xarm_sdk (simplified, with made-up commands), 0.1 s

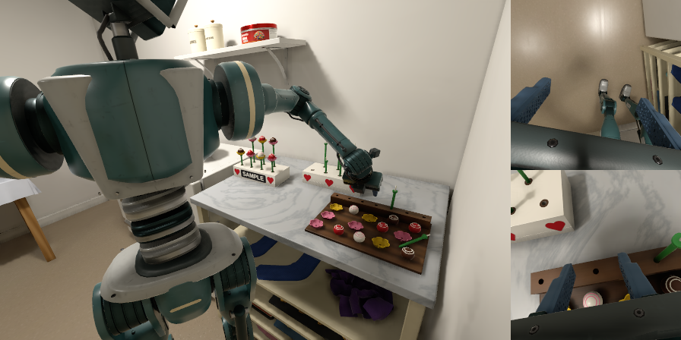R 42 -651 92, 33 -57 -75, -87 -49 -1, 56. L 473 317 269, 0 0 -100, 0 -100 0, 110. Base. Camera -513 -33 508, 87 -32 -38, -38 -92 -8
right.set_servo_cartesian([41.8, -650.8, 92.3, -179.3, -41.4, -61.0])
right.set_gripper_position(430)
left.set_servo_cartesian([473.3, 317.1, 268.9, -180.0, 0.0, 0.0])
left.set_gripper_position(850)
base.move(0.0, 0.0, 0.0)

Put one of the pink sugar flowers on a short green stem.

right.set_servo_cartesian([14.9, -649.3, 88.9, -179.5, -35.2, -74.3])
base.move(0.0, -0.1, 0.0)
